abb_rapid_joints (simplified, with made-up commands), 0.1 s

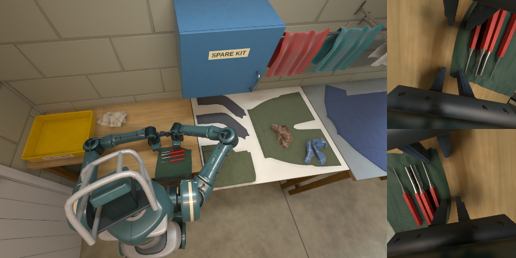R joints 108 39 -122 111 -80 61 152, 422 -146 24, 0 11 -99, 100 5 0, 22. L joints 79 11 -86 95 80 -87 -5, 410 -42 21, 0 -9 -100, -100 -5 0, 28. Torso joints 323. Base. Camera -56 -201 1080, 49 -6 -87, -9 -100 2
T_ROB_R: MoveAbsJ [108.4,39.4,-121.8,110.7,-79.9,61.3,151.8], v10, fine, tool0;
T_ROB_R: g_MoveTo 21.8;
T_ROB_L: MoveAbsJ [78.8,11.4,-86.2,94.8,79.6,-87.4,-4.6], v10, fine, tool0;
T_ROB_L: g_MoveTo 28.3;
Set_torso [322.7];
Set_base [0.0,0.0,0.0];

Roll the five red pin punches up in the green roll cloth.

T_ROB_R: MoveAbsJ [107.2,39.2,-122.3,110.6,-81.3,60.2,152.2], v80, fine, tool0;
T_ROB_L: MoveAbsJ [78.1,11.4,-86.7,94.6,78.9,-86.8,-4.7], v50, fine, tool0;
